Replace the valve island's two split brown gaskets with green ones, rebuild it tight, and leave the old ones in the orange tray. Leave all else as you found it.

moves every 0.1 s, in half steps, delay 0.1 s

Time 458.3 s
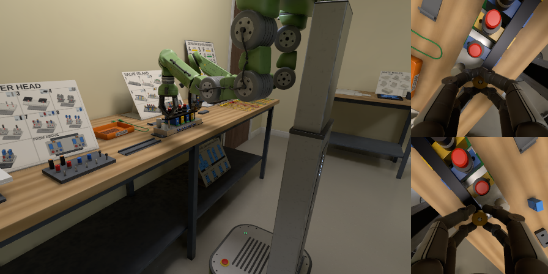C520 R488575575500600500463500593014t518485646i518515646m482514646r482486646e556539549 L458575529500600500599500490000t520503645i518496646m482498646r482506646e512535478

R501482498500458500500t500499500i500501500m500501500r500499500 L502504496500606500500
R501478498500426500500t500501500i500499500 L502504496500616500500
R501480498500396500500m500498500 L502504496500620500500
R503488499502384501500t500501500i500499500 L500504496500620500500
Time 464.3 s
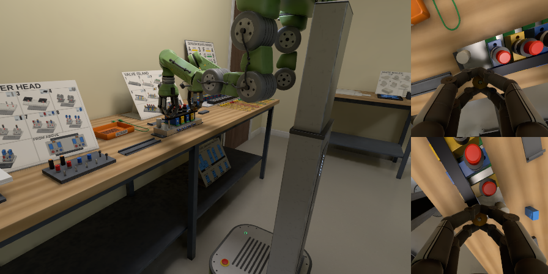C520 R488576575499600500453499588000t520498646i518505645m482505646r482495645e556539549 L459575529500600500579500561000t520501645i518495646m482498645r482506646e513528477

hold
hold
hold
R501498498t499504497i500492496m500491495r500509496 Lt499498497i500511494m500507495r500489494
Rt499494500i500502499m500502499r500498499 Lt499507500i500498498m500495499r500501498
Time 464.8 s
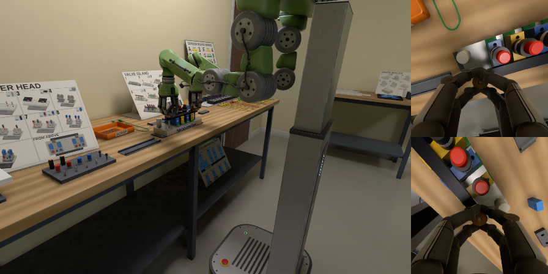C520 R488576575500600500464499593000t520498646i518505645m482505646r482495645e556540549 L459575529500600500579500561000t520502645i518495646m482498645r482506646e513528477

Rt499487501i500510501m500510500r500490501 Lt499513502i500490500m500487501r500508500
Rt499487501i500510501m500511500r500489501 Lt499514503i500487501m500486502r500509501
Rt499490501i500510502m500510501r500489502 Lt498511502i500488502m500486503r500510502
Rt499497501m500507501r500495501 L501498498t499504501i500494501m500493501r500507501
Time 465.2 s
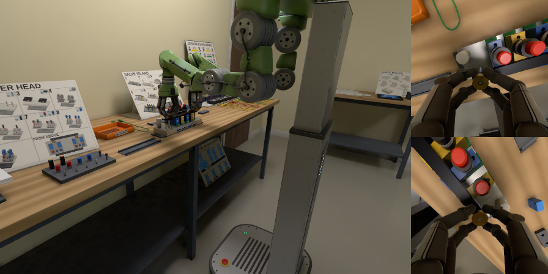C520 R488576575500600500463500593014t519485646i518514646m482514646r482486646e556540549 L458576529500600500579500561013t519515647i518486646m482486646r482514646e513528477

Ri500501500m500501500r500499500 Lt499500500i500499500m500499500r500502500
Rt500501500m500499500r500501500 Li500501500r500499500
Lm500502500
R503498499i500499500 L503498499i500501500
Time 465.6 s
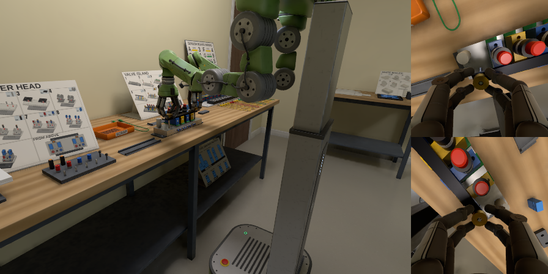C520 R488576575500600500463500593018t518483647i518517647m482517646r482483647e556540549 L458576529500600500579500561018t518517647i518483647m482483647r482517647e513528477

R501496498 L503496499r500499500
R501494498500496500500 L502494501500498500500
R503486499500480500500 L501488498500480500500
R503482499500460500500 L501482498500458500500
